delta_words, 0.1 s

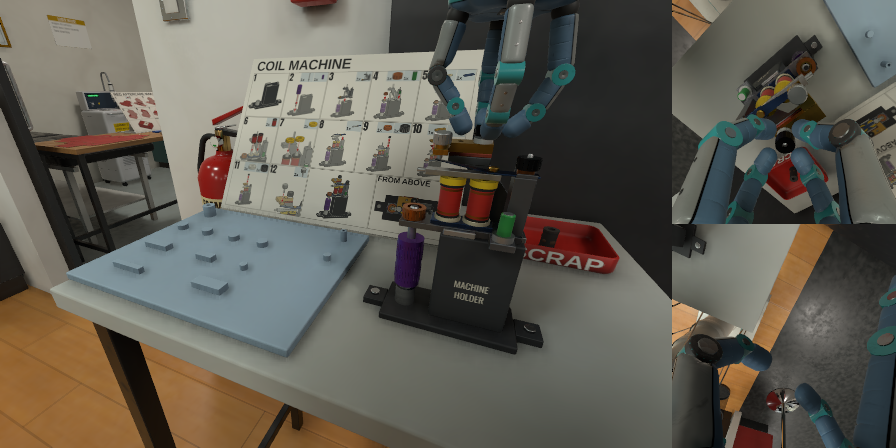R 345 -31 121, 0 100 0, 75 -1 -67, 30, tips 0 -21 111, 94 0 111, 0 22 111, -93 0 111. L 126 25 265, 0 100 -1, -96 0 28, 22, tips 0 18 123, 18 0 123, 0 -18 124, -17 0 123. Base. Head 22 24. Camera 213, 0 41 91, 100 0 0

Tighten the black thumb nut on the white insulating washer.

R right 0 close 1t500500500i503500497m500500500r497500497 L left 1 away 1 ccw 1 close 1t500500500i500500500m500500500r500500500 B500500500
